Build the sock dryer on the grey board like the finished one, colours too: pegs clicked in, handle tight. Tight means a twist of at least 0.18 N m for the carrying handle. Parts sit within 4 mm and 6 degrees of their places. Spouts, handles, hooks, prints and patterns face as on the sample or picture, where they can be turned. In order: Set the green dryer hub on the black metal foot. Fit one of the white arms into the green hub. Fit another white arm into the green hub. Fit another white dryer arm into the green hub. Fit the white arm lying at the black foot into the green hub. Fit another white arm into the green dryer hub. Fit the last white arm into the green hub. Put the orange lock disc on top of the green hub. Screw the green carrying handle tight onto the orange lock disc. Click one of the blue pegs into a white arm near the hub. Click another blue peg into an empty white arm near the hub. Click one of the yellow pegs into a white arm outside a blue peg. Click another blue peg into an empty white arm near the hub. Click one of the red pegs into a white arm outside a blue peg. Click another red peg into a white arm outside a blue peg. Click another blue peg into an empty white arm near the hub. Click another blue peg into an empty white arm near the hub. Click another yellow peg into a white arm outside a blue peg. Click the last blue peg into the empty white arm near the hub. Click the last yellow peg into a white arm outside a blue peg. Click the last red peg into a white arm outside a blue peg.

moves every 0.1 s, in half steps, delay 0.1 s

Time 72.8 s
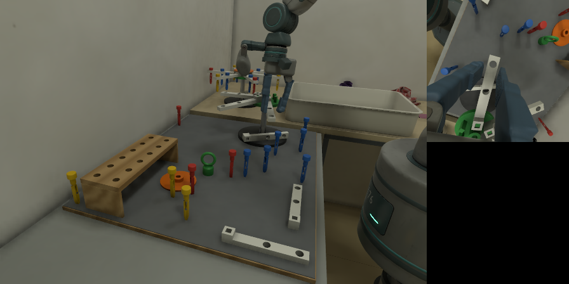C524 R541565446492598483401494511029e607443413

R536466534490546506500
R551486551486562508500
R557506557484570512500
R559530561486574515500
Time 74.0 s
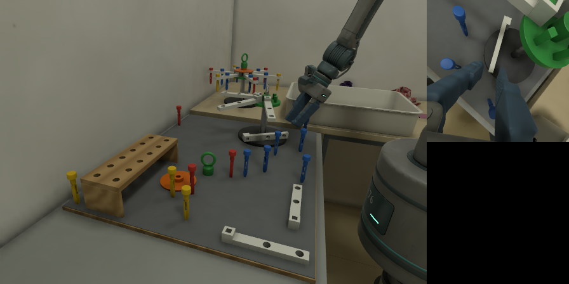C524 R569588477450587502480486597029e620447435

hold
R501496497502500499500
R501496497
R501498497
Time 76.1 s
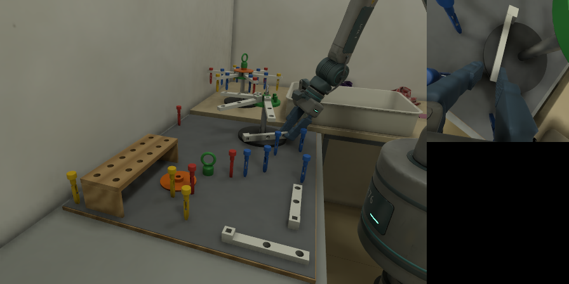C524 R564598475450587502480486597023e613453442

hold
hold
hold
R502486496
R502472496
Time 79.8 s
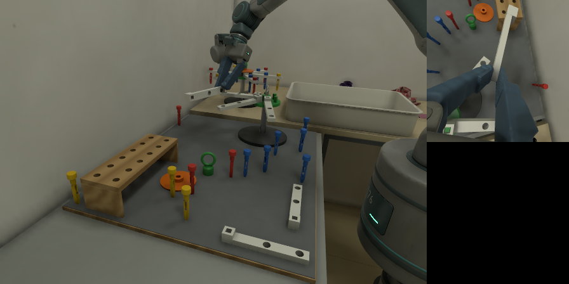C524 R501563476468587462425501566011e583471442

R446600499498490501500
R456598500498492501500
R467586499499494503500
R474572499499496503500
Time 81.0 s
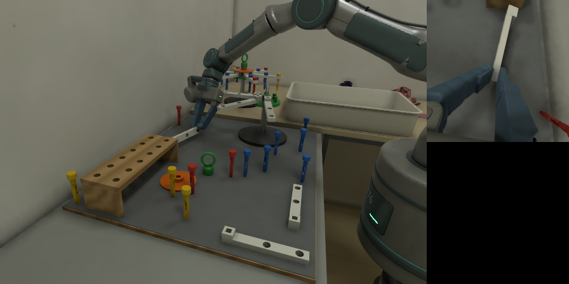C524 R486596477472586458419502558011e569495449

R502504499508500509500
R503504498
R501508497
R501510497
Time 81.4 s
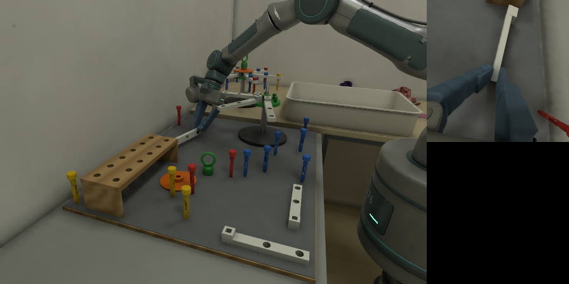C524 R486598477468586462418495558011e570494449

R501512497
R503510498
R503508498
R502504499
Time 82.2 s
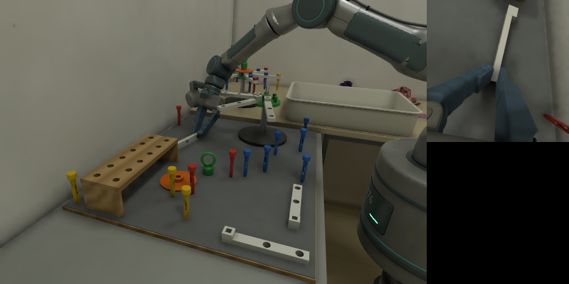C524 R486602477468586461419495558011e569496450

hold
hold
hold
hold
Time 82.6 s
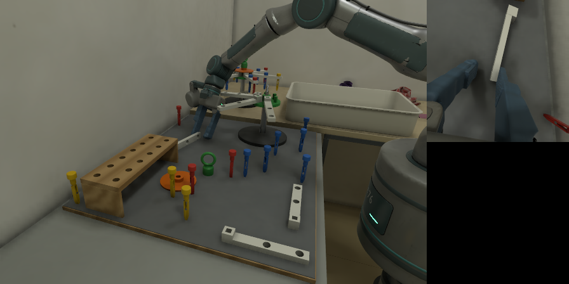C524 R486602477468586461419496558044e569496450

R499496498
R495494499502500499500
R488496488511500491500
R482498473520500483500
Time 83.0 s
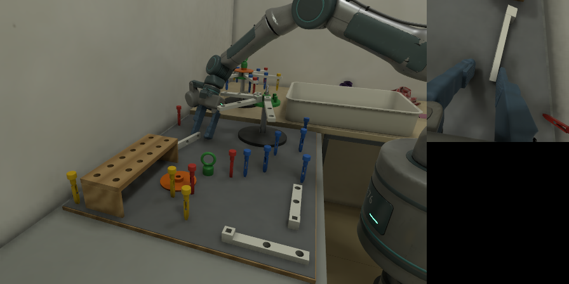C524 R485602477469587463419496558044e568496448

R478498462526498478500
R477498460528498477500
R477500460530498476500
R477500460530498476500
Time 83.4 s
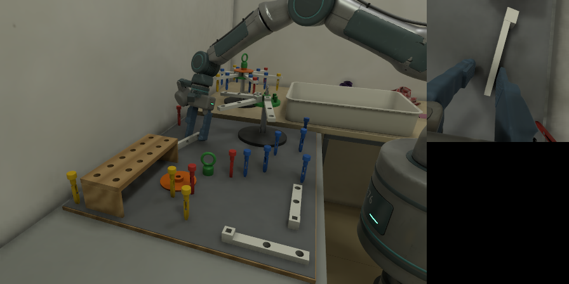C524 R480602469484597480417498556044e561494437

R478498462528498477500
R482496469524500481500
R493492481515500489500
R505490488
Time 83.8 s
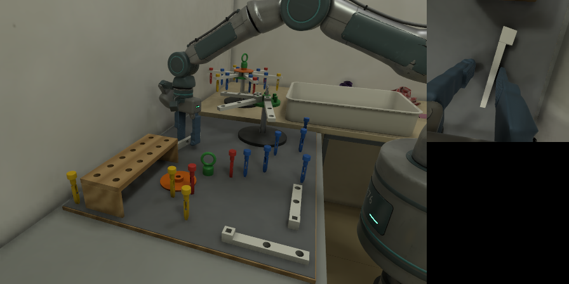C524 R475602462499600499417500556044e555497428

R512488493
R512488493
R511490491
R511492491
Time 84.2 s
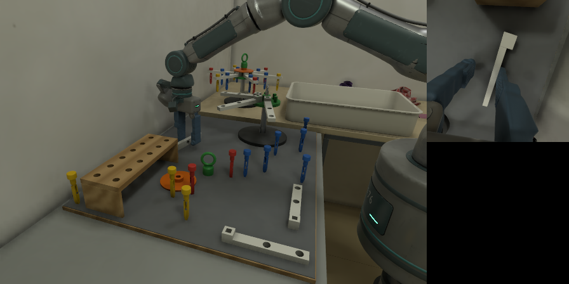C524 R477600461500600500417500556044e556494427

R511494491
R511492491
R509486492
R503480494504500502500
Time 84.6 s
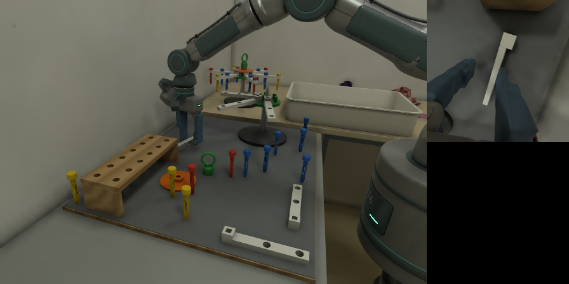C524 R479599459500600500417500556044e557490426

R487480489510500513500
R473480481515500521500
R479486484512500516500
hold
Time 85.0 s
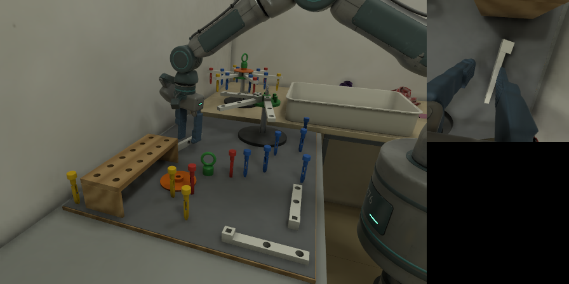C524 R475595457490599507417488555044e559484422

hold
R502496499
hold
hold
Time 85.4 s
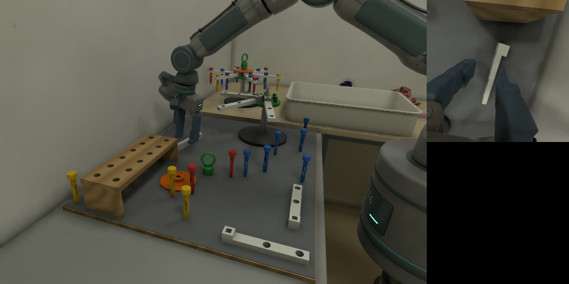C524 R475595457489599508418486555044e559484421

hold
R503496498
hold
hold
hold
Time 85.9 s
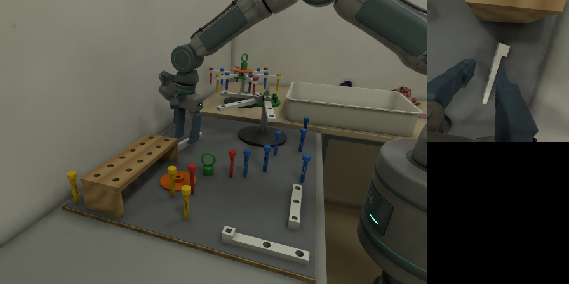C524 R475595457489599508418486555044e560483421

R511502519493498492485
R522506542488498484500
R534508561490500487500
R542508564
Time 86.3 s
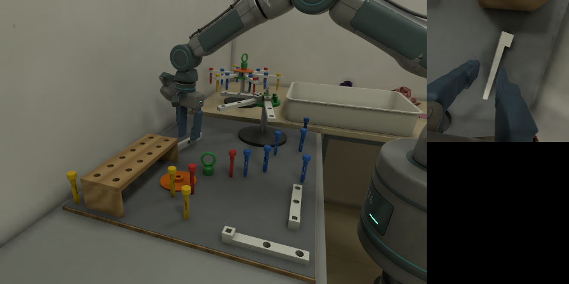C524 R479597465497600502417496555029e559489428

R541510555
R531516542
R519522524
R512522509
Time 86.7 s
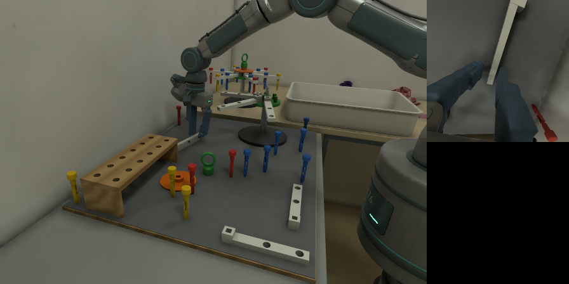C524 R485601475497600501417496555029e561490433

R507516500
R505512497
hold
hold
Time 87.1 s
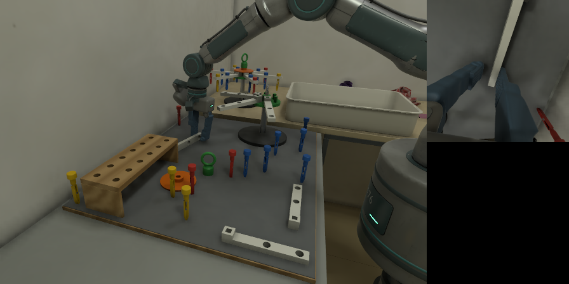C524 R486604475497600502417496555029e561491434

hold
R502498499500500500471
hold
hold
hold
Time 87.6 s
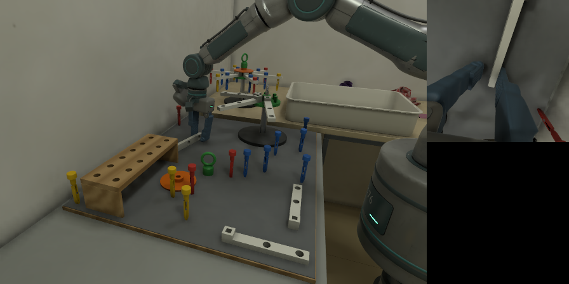C524 R486604475497600502417497555019e561491434

hold
hold
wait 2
R501478497
R501460497
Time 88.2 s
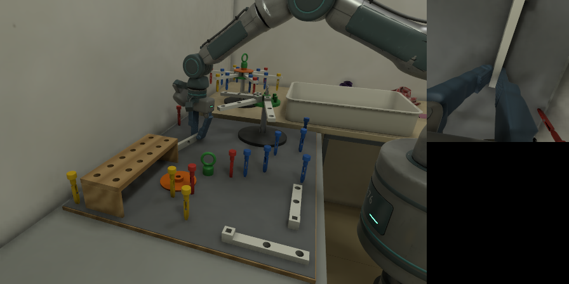C524 R486604475497600502417497555011e561491434

R500442496503498501500
R496434493504494502500
R484426484506486510500
R471426478509478520500
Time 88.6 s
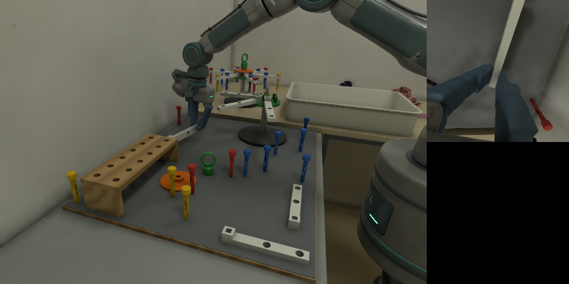C524 R485592474495600504415494552011e564482430

R462440471512472525500
R459458466513470530500
R457474465511468531500
R457480465509468532500
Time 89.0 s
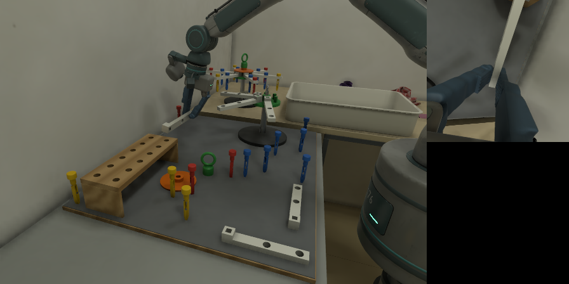C524 R477581468474596509409473532011e569472424

R457486465507468533500
R457490462505468532500
R458492464502468531500
R461496465500468532500
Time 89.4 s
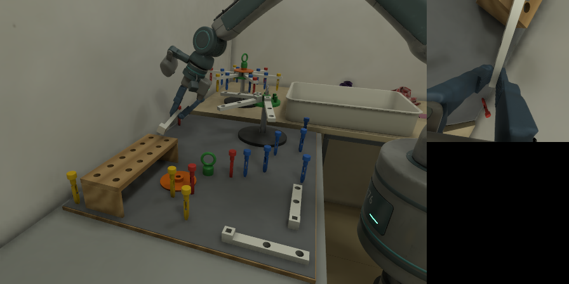C524 R467578460451587505413451508011e571470423

R461496465498468532500
R461496465496470533500
R461494465495470531500
R463492464495470531500
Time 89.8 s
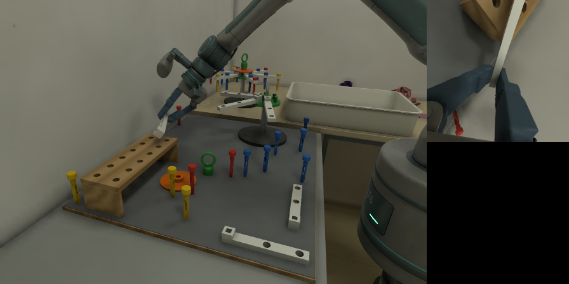C524 R458578453433574491427432490011e569473425

R467492468493474527500
R473494474493478523500
R481494479494482517500
R487494482495488512500
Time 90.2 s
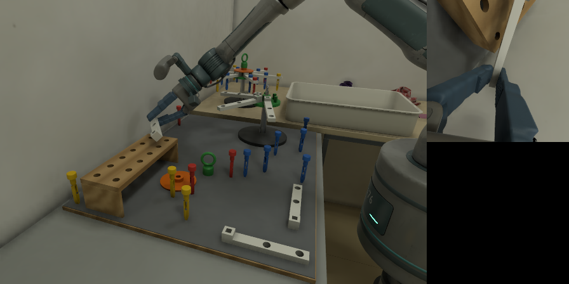C524 R451577447424560475443420481011e566479429

R493494488498494508500
hold
R501498497498498501500
hold
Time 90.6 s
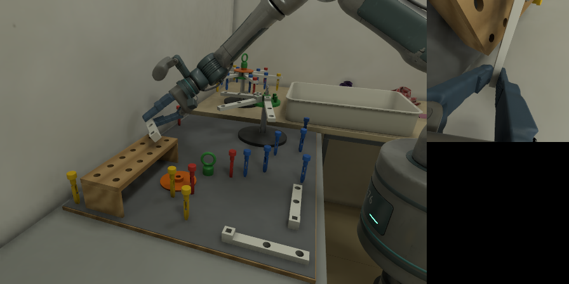C524 R450577445422556471448417480011e565481430

R503498498500500500500
R503496498
hold
R507502496
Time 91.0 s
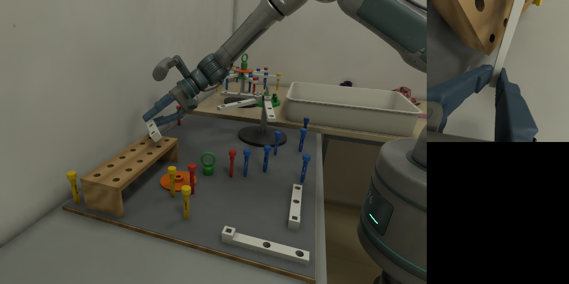C524 R450577445423556470448417480011e565481430

R513508495
R515510494
R515510494
R510510494
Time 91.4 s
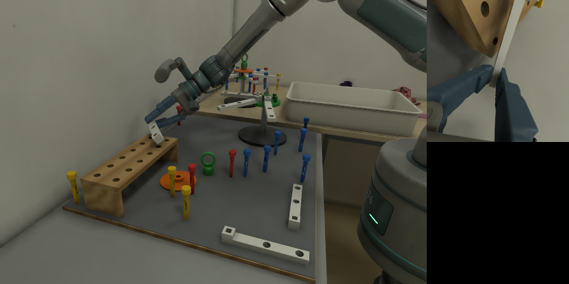C524 R452579445423556470448417480011e566480430

R505508497
R502508499
R501506497
hold
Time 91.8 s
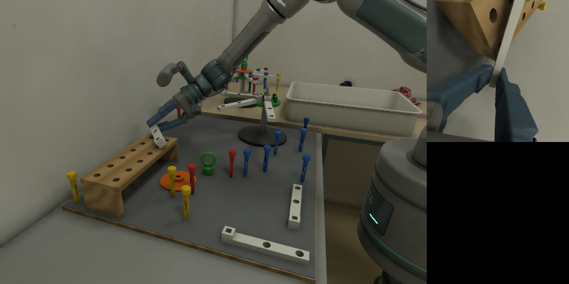C524 R453582445423556470448417480011e565482430

R502498496
hold
hold
R502496499500500500529
hold
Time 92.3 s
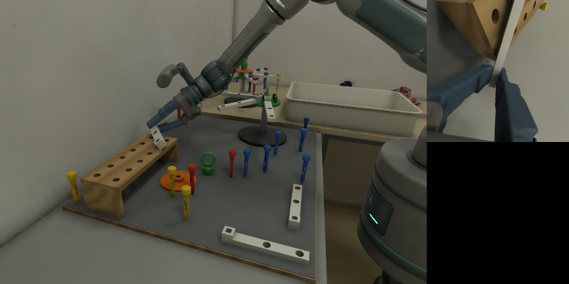C524 R453582444423556470448417480011e565482430

hold
hold
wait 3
R503496498
R506492499
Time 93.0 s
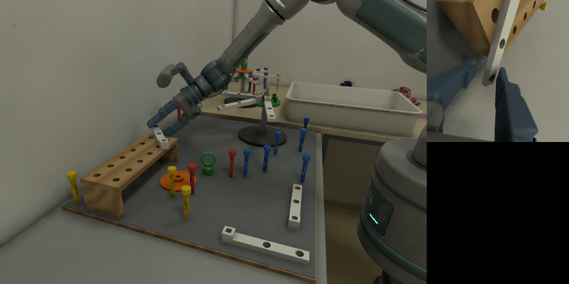C524 R453582444423556470448417480040e565481430

R513486502
R518482503
R523480503502500496500
R525478499502500492500
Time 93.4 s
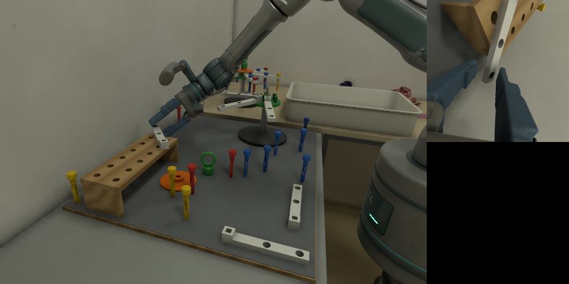C524 R455580445423556470448417480040e568478430

R522480487506500483500
R515486475511498475500
R508488463513498467500
R504490459514500464500
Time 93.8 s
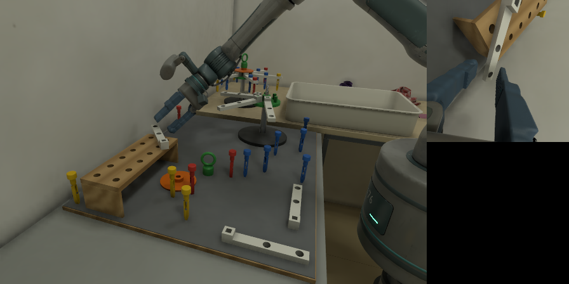C524 R459576442432568473436427475040e570472424

R504492456515500461500
R505494458516500460500
R506498459516500460500
R508500458516500460500
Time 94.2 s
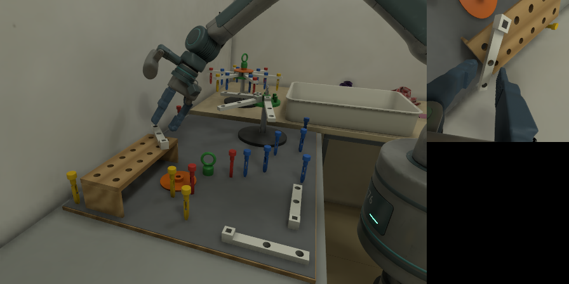C524 R460575433455587482419451468040e566472415

R508500463516500463500
R507498468515500466500
R506498475512500472500
R507498480509500479500
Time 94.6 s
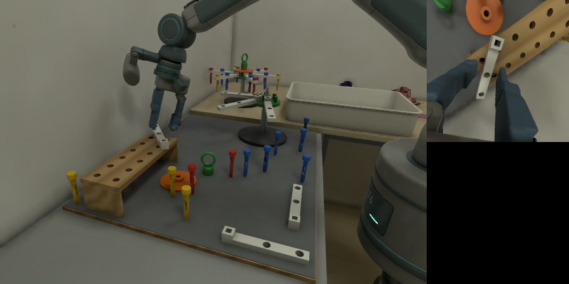C524 R461575425480598492409478464040e559478409

R506498487505500488500
hold
hold
hold
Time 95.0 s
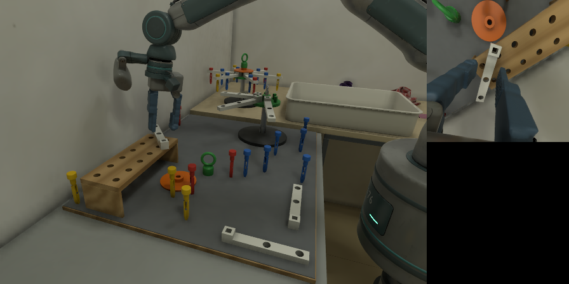C524 R461576423487599495408487464040e558480407

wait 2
R502498499
R500500500
hold
R502498499
hold
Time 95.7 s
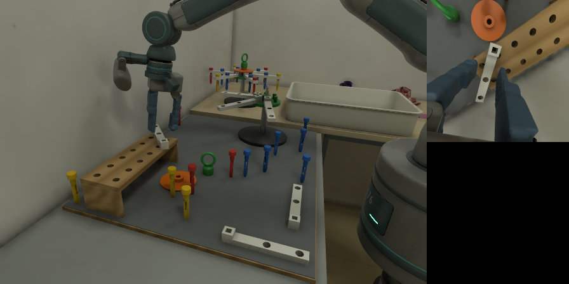C524 R461576423487599495408486464040e558480407

R503498498500500500489
R504504500500502500500
R505514501
R504528500
R504538500
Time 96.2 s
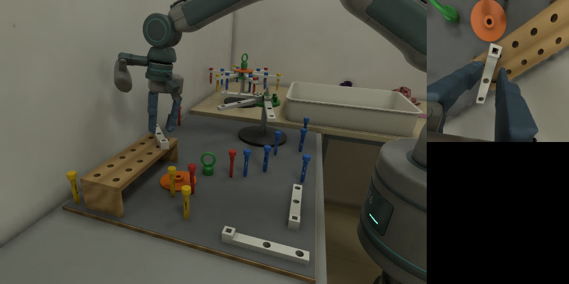C524 R462578424487599495408486464029e557481408

R504532500
R504520500
R504508500
hold
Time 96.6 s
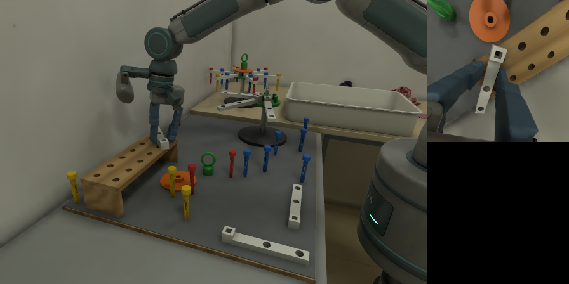C524 R462585424487599495408486464029e556483408

hold
R502500499500500500480
hold
hold
hold
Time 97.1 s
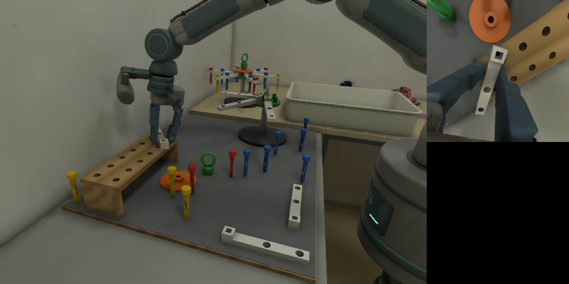C524 R462585424487599495408487464021e556483408

hold
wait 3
R507482505
R517462513500502500500
R536452530500506500500
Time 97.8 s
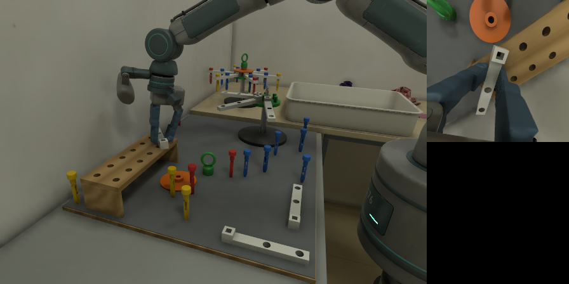C524 R463583424487599495407487464021e558480408

R552454546500508500500
R567458563500510500500
R578458570500512500500
R583460574500512500500
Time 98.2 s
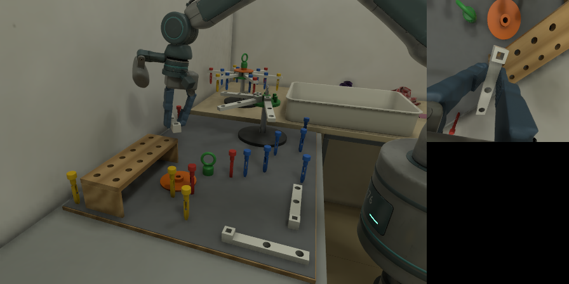C524 R475574436486599496405486471021e568468413

R583460574499512498500
R581462575501512497500
R581464575501512497500
R584468576502512499500
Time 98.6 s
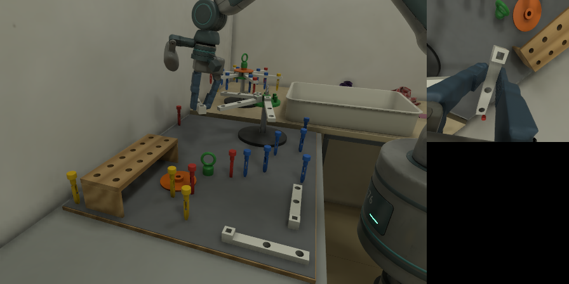C524 R492566452486599497403486480021e581459419

R584470576502512499500
R584474576502512499500
R584476576501512497500
R584478576499514498500
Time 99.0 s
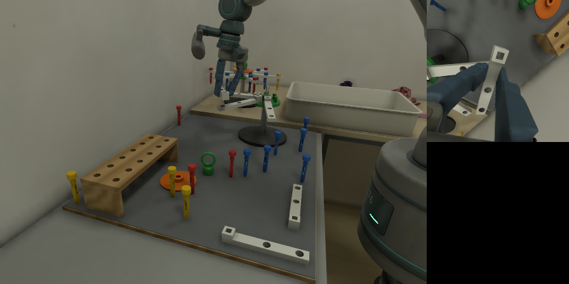C524 R510560469486599498402486489021e592453424

R584478576500514500500
R585478578502512499500
R584476576502512499500
R583480574502512499500
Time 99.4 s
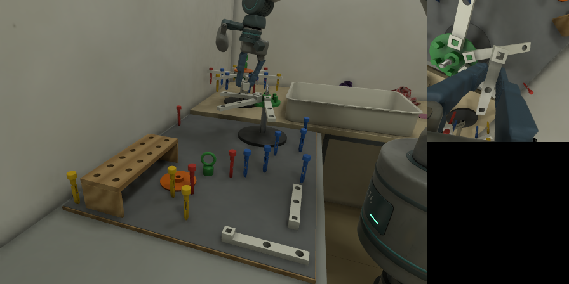C524 R529556487486599499401486498021e601451429

R581486571502512499500
R567504560501510497500
R550520545501508497500
R526532524502504499500
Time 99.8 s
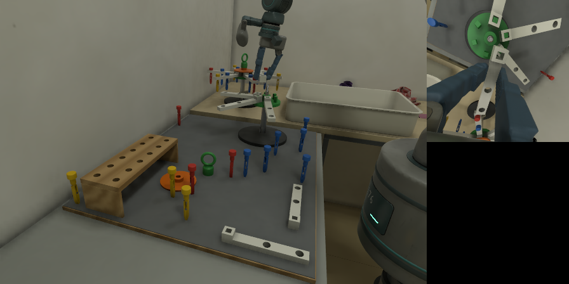C524 R544555502486599500401486507021e606451434

R510530506
R502518496
hold
hold
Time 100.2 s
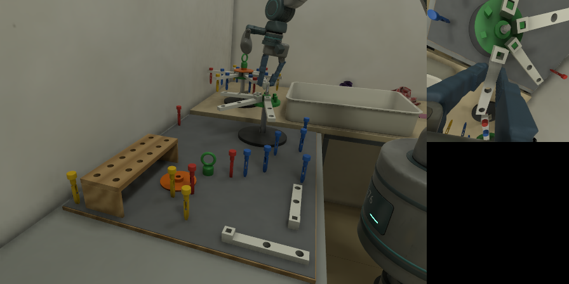C524 R546561504486599501401486508021e606452436

hold
hold
R502500496499500503500
R504504495499500505500
R504508495
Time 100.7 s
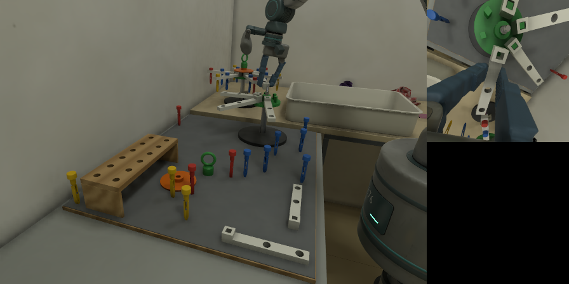C524 R546562503485599500401485508021e606452436

R502514496
R501522497
R501526497
R502520496
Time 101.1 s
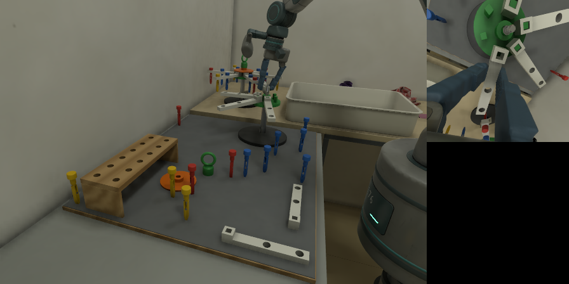C524 R546566503484599500402484508021e605454438

R502512499
R502506499
hold
hold
